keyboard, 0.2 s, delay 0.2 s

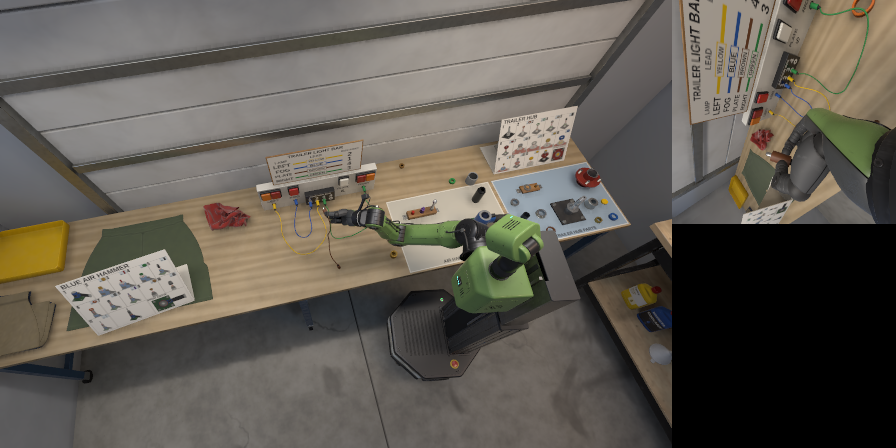R -48 1240 687, -100 2 1, 2 88 48, 3, tips 19 31 107, 19 55 109, 7 45 63, -10 43 56. Base. Camera 1600, 0 89 46, 100 0 0

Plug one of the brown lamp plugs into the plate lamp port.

> d16 f21 w16 i4 e1 l3 x3
